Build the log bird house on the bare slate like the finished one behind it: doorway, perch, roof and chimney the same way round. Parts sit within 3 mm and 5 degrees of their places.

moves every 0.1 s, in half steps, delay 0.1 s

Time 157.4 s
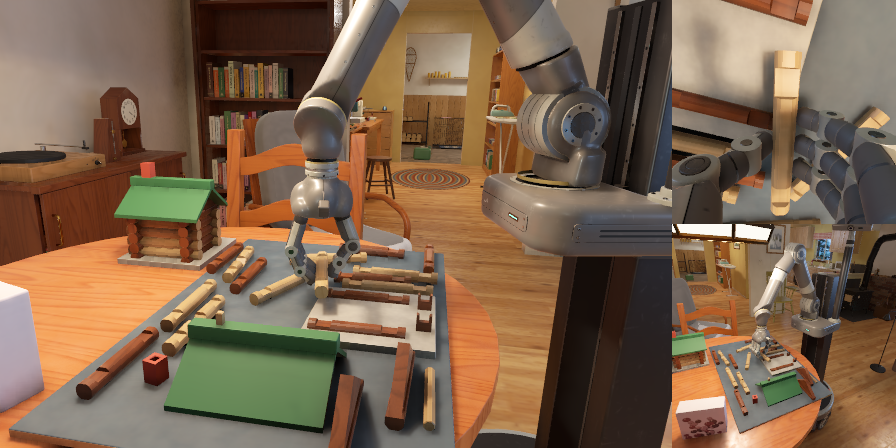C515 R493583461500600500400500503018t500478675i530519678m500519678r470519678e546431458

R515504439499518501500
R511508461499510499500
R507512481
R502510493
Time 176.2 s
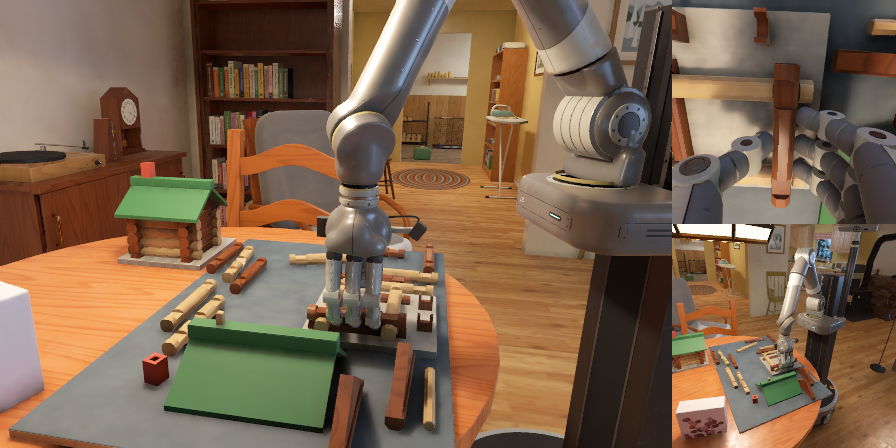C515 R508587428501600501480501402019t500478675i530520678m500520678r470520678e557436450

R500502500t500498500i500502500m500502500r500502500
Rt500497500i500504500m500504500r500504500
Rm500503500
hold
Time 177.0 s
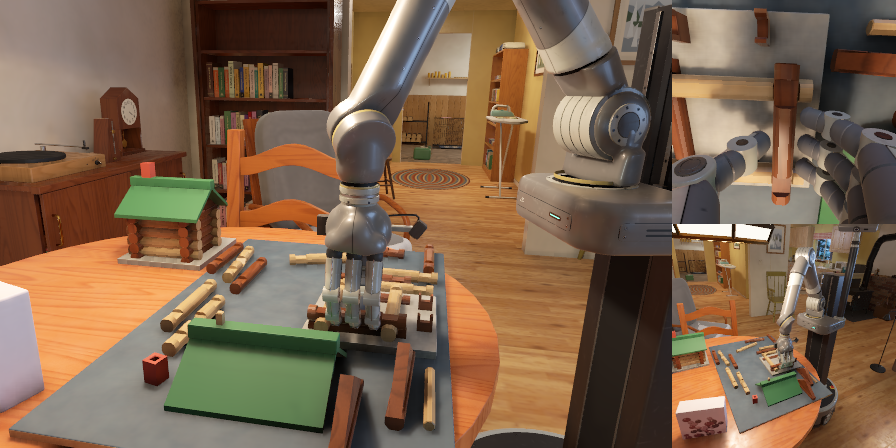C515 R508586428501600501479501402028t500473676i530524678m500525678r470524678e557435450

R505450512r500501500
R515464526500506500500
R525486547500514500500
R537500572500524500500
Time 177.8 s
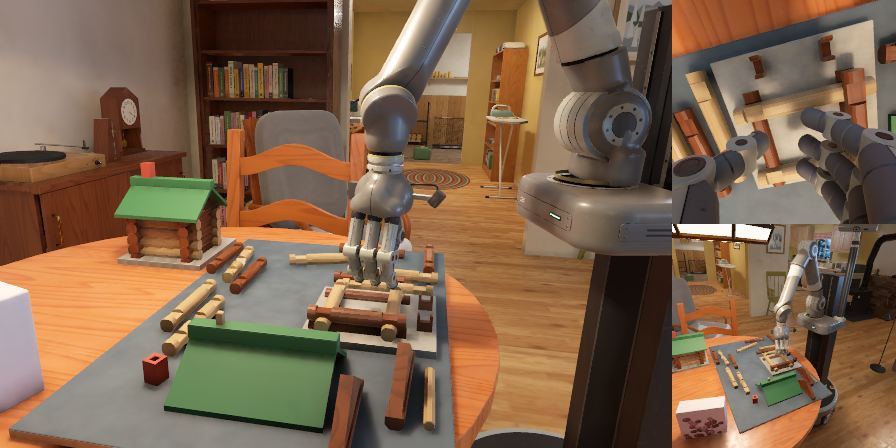C515 R520578452500600500448500415029t500473676i530525678m500525678r470525678e572426460

R556506605501566499500
R555506604500568500500
R555508604500568500500
R556508605501566499500
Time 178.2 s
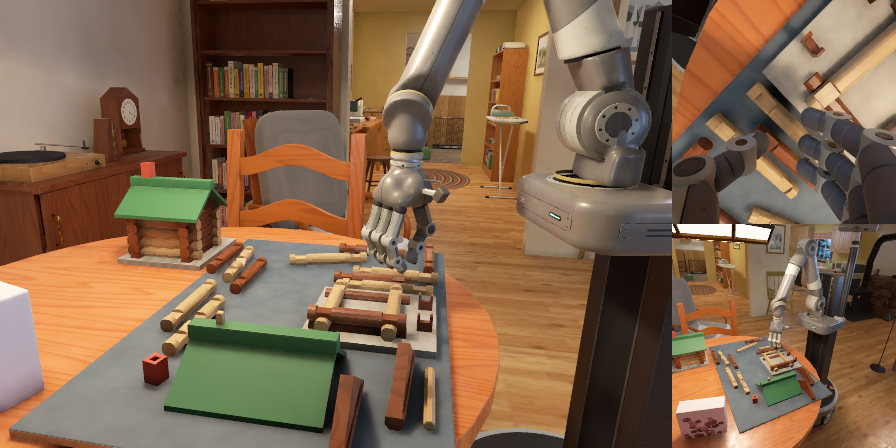C515 R533580476500600499413500452029t500473676i530525678m500525678r470525678e577423467

R556508605501564499500
R555508604501560499500
R555508604501552499500
R548506594503540500500
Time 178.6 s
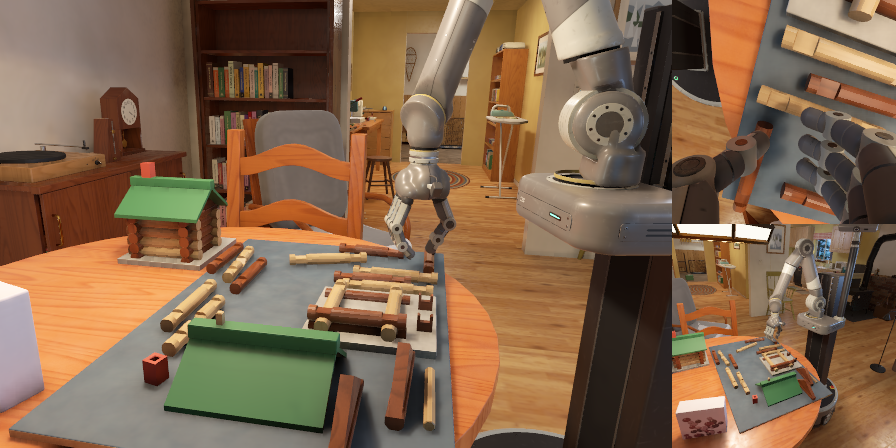C515 R545582500500600499400500498029t500473676i530525678m500525678r470525678e580423475

R542506580503530500500
R530508559501518499500
R519512539501510499500
R509514519
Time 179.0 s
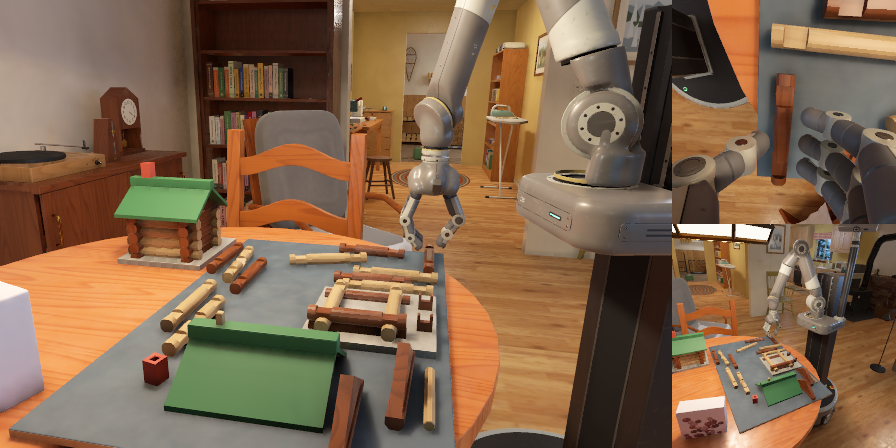C515 R553583516500600499402500518029t500473676i530525678m500525678r470525678e580424483

R502512506
hold
hold
hold
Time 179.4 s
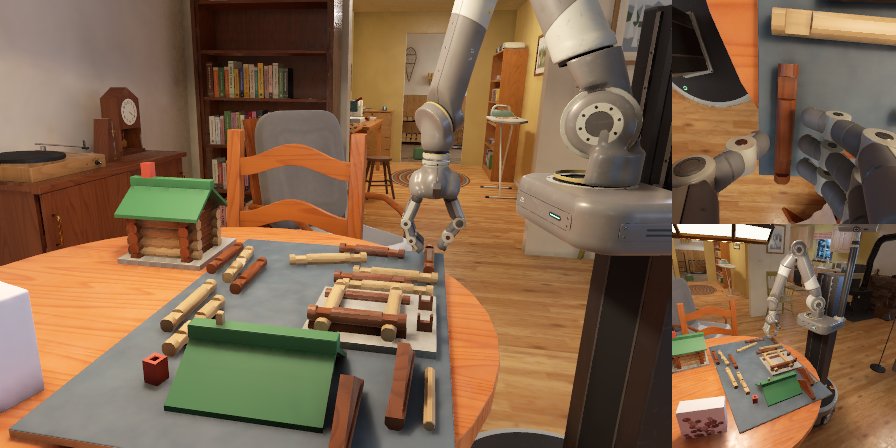C515 R554585517500600500402500519029t500473676i530525678m500525678r470525678e578426486

R499512499
R497524500501500501500
R496530501
R499532501
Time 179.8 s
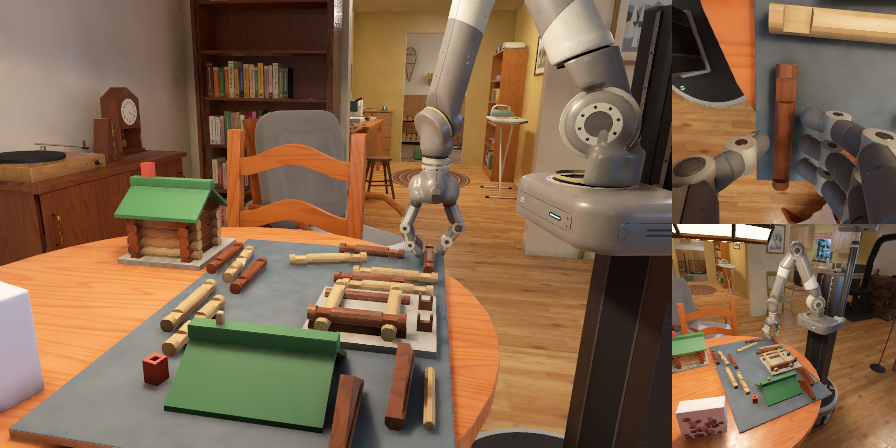C515 R554589517500600500402500519030t500473676i530525678m500525678r470525678e576427487

R500524500
R500514500t500504500i500497500m500496500r500497500
R500506500i500496500m500495500r500496500
R500502500t500504500m500495500
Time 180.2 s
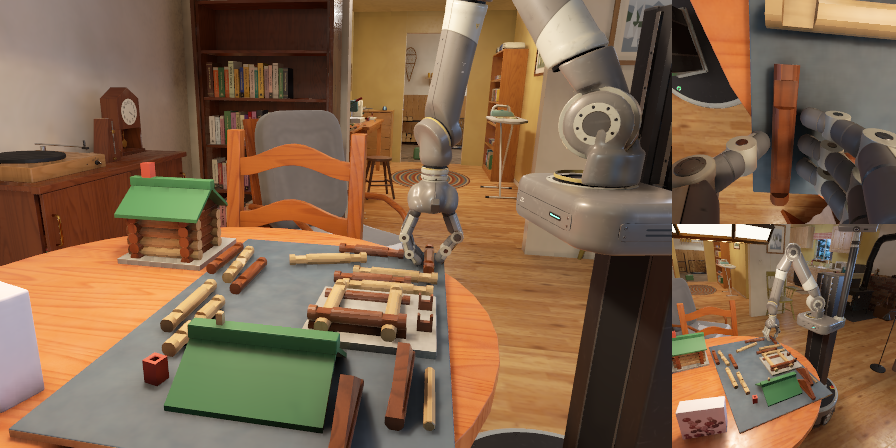C515 R554594517500600501402500519027t500474676i530524678m500524678r470524678e572430492

Rt500504500i500496500m500495500r500496500
Rt500504500i500496500m500495500r500496500
Rt500499500i500496500m500500499r500496500
Rt500501499i500501500m500499499r500501500
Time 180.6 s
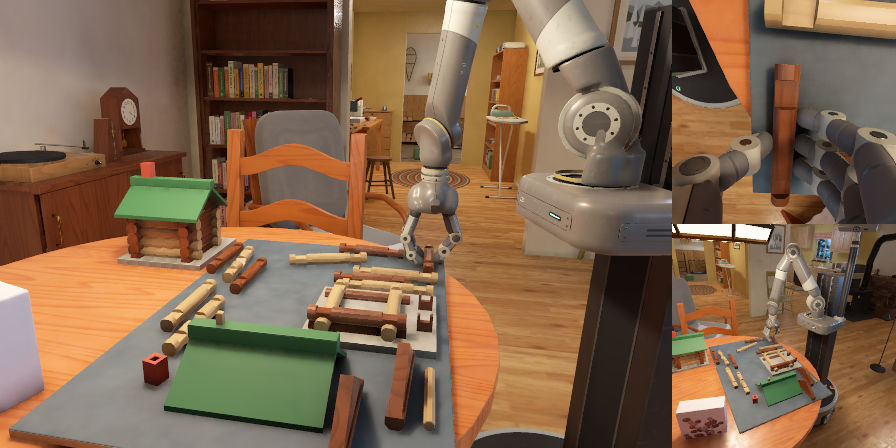C515 R554594517500600501402500519020t500477676i530520678m500520679r470520678e572430492

Rt500506498i500499500m500497499r500499500
R500488500t500512496i500497499m500494499r500497499
R499474499t500515495i500493498m500492498r500494498
R499458496t500513495r500493497
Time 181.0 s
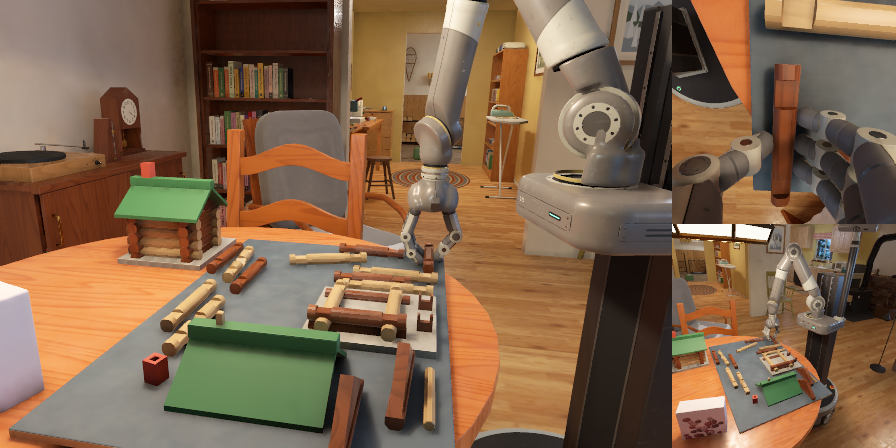C515 R554593517500600501402500519019t500478676i530521678m500520678r470521678e573430491

R495450491i500492497m500491497
R483462478500492500500t500512496
R473480460499480499500r500493498
R460490442499464499500i500493498
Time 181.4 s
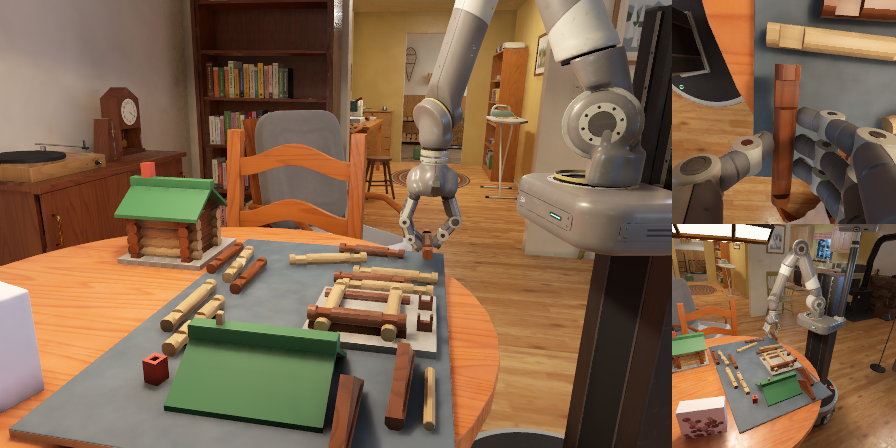C515 R551583513499600501401499515018t500479675i530520678m500520678r470520678e580425483

R451494429500450500500
R447496422500440500500
R445496423499432501500
R448496426497428500500
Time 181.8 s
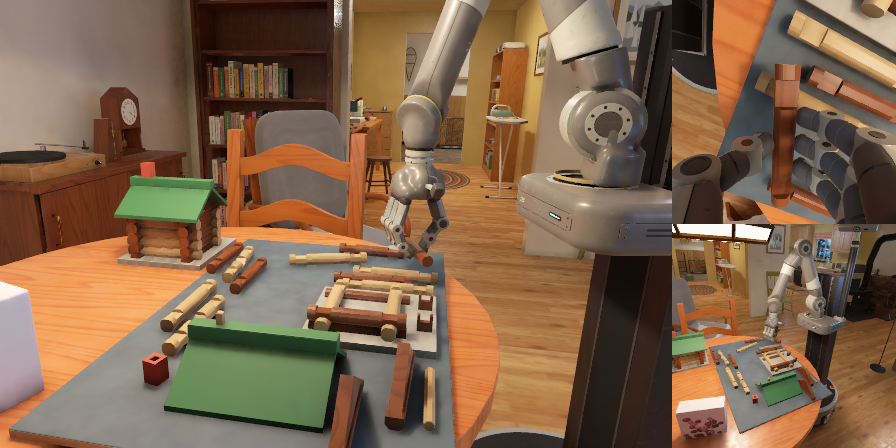C515 R540582497500600501403500474018t500478675i530520678m500520678r470520678e578424476

R451496429499428499500
R451496429500430500500
R451496429499430501500
R448496426499430501500e480508480
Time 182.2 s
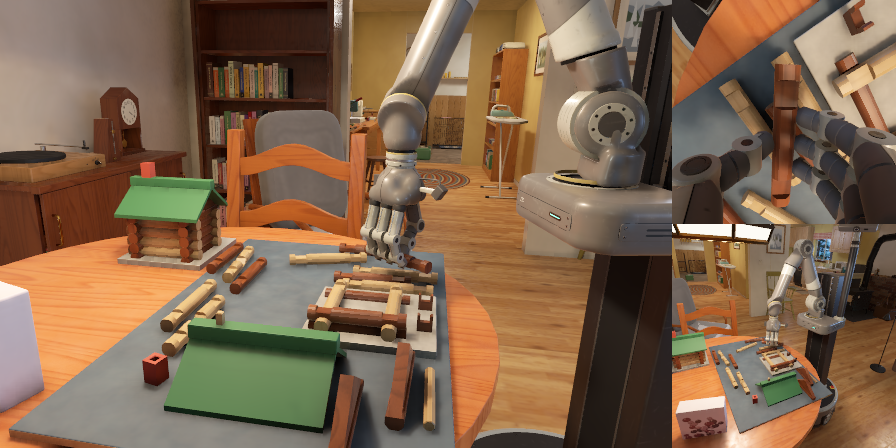C515 R529581481500600500432501427018t500478675i530520678m500520678r470520678e575425472

R447496424499434501500
R451496426499448501500
R458496438500462500500
R469502456500476500500
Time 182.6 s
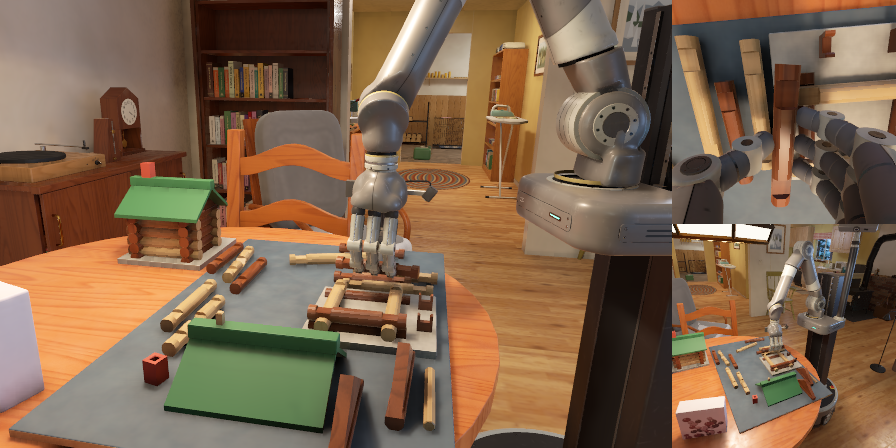C515 R517580465500600500472500404018t500478675i530520678m500520678r470520678e570427468

R479508470499488501500
R488510487499496501500
R497510497
R500506500
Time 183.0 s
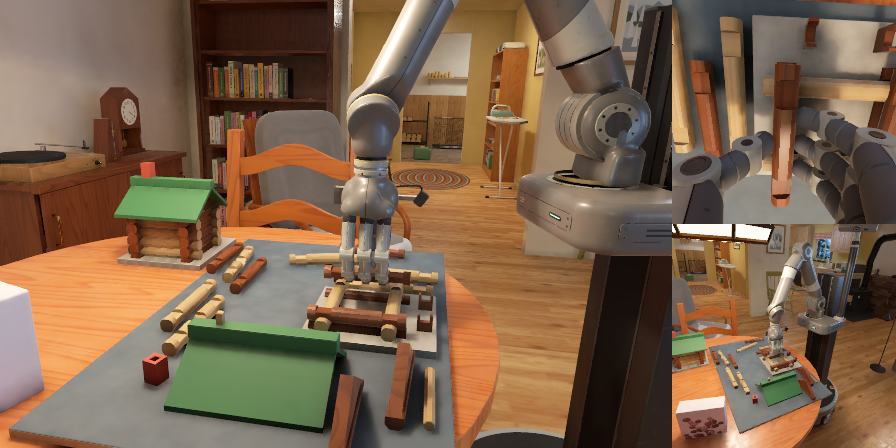C515 R513582459500600500480500402018t500478675i530520678m500520678r470520678e566429466

hold
hold
R500504503491500502500
R501510504484500503500
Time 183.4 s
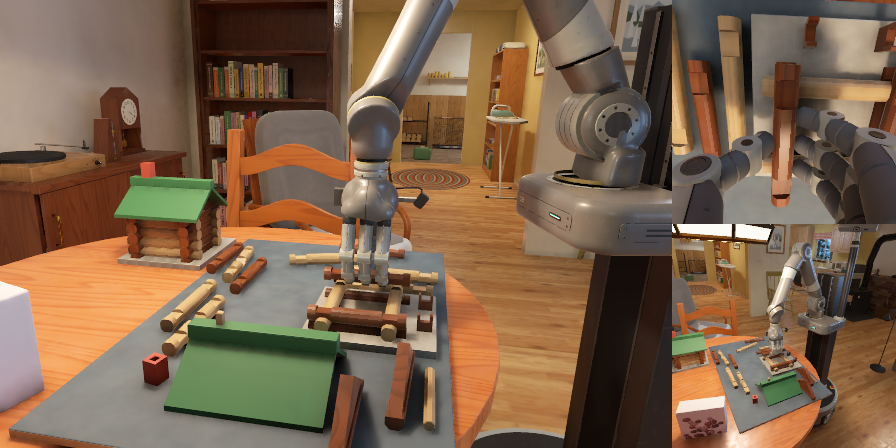C515 R513582459500600499480499402018t500478675i530520678m500520678r470520678e566429466

R502514506486500502500
R503518503492498499500
R501518499
R500514500t500509497i500495498m500493498r500495499
